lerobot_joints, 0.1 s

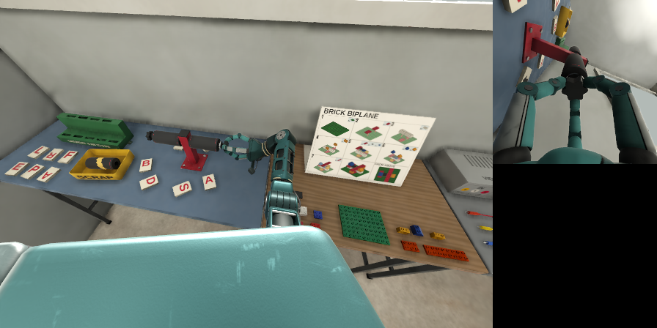R joints -75 47 55 52 -102 -74, -11 571 146, -97 26 1, 4 13 99, 33, tips 0 -25 153, 21 12 152, -22 13 152. Torso joints 565. Base. Head 86 52. Camera 35 75 653, 4 61 -79, 100 -7 0
{"j1.pos": -75.4, "j2.pos": 47.4, "j3.pos": 54.7, "j4.pos": 52.1, "j5.pos": -102.3, "j6.pos": -74.5, "grip.pos": 22, "thumb_x.pos": 0.0, "thumb_y.pos": -24.9, "thumb_z.pos": 152.7, "index_x.pos": 21.3, "index_y.pos": 12.3, "index_z.pos": 152.4, "middle_x.pos": -21.7, "middle_y.pos": 12.5, "middle_z.pos": 152.1, "t1.pos": 564.7, "forward.pos": 0.0, "left.pos": 0.0, "turn_left.pos": 0.0, "pan.pos": 86.0, "tilt.pos": 52.0}

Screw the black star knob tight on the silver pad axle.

{"j1.pos": -75.5, "j2.pos": 54.8, "j3.pos": 38.2, "j4.pos": 54.0, "j5.pos": -108.7, "j6.pos": -66.5, "grip.pos": 12, "thumb_x.pos": 0.0, "thumb_y.pos": -20.4, "thumb_z.pos": 150.7, "index_x.pos": 16.3, "index_y.pos": 9.3, "index_z.pos": 150.4, "middle_x.pos": -17.2, "middle_y.pos": 9.5, "middle_z.pos": 150.0, "t1.pos": 564.6, "forward.pos": 0.0, "left.pos": 0.0, "turn_left.pos": 0.0, "pan.pos": 85.9, "tilt.pos": 52.0}
